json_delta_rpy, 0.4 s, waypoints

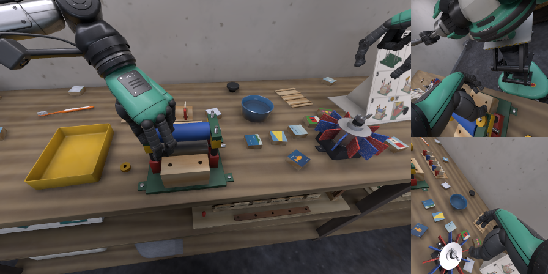R 498 -454 244, 0 0 -100, 91 42 0, 57, tips 15 11 125, 24 82 126, 6 83 126, -10 40 66, -21 40 59. L 388 63 152, 0 0 -100, 70 71 0, 37, tips 13 -22 124, 24 -74 126, 6 -75 125, -10 -40 66, -22 -39 59. Base. Head -7 36. Camera 160 -10 396, 70 -10 -71, -12 -99 2

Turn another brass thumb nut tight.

{"right": {"position": {"x": 0.4, "y": -0.6, "z": -1.1}, "rotation": {"roll": 0.0, "pitch": 0.1, "yaw": 0.0}, "thumb": {"thumb_x": 0.0, "thumb_y": -0.6, "thumb_z": 0.0}, "middle": {"middle_x": 0.0, "middle_y": 0.1, "middle_z": 0.0}, "ring": {"ring_x": -0.1, "ring_y": 0.0, "ring_z": -0.4}, "little": {"little_x": 0.3, "little_y": 0.0, "little_z": 0.0}}, "left": {"position": {"x": 33.4, "y": 4.9, "z": -1.1}, "rotation": {"roll": 0.1, "pitch": 0.2, "yaw": 0.0}, "grip": 0.42, "thumb": {"thumb_x": 2.4, "thumb_y": 3.2, "thumb_z": 0.3}, "index": {"index_x": 0.0, "index_y": -0.6, "index_z": -0.1}, "middle": {"middle_x": 0.2, "middle_y": -0.2, "middle_z": 0.0}, "ring": {"ring_x": 0.0, "ring_y": 0.0, "ring_z": 0.1}, "little": {"little_x": 0.2, "little_y": 0.0, "little_z": 0.0}}, "base": {"forward": 0.0, "left": -0.1, "turn_left": 0.0}, "head": {"pan": -0.1, "tilt": 0.0}}
